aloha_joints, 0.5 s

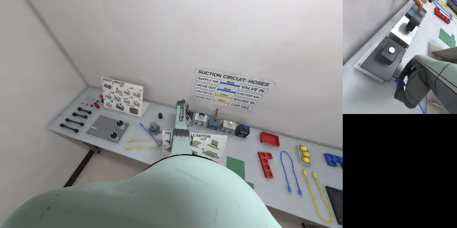R joints -15 36 38 -10 -79 109, 663 142 46, 0 45 -89, -4 -89 -45, 0, tips 21 43 128, 24 69 130, 8 54 75, -14 52 67. Torso joints 841. Base. Head 20 55. Camera 96 25 991, 54 20 -81, 35 -94 0
[-0.258, 0.635, 0.670, -0.173, -1.382, 1.903, 0.00, 0.021, 0.043, 0.128, 0.024, 0.069, 0.130, 0.008, 0.054, 0.075, -0.014, 0.052, 0.067, 0.841, 0.000, 0.000, 0.000, 0.353, 0.953]

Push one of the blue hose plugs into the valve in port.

[-0.258, 0.655, 0.637, -0.174, -1.365, 1.904, 0.00, 0.026, 0.062, 0.119, 0.029, 0.047, 0.114, 0.008, 0.053, 0.076, -0.014, 0.052, 0.067, 0.841, 0.000, 0.000, 0.000, 0.353, 0.953]
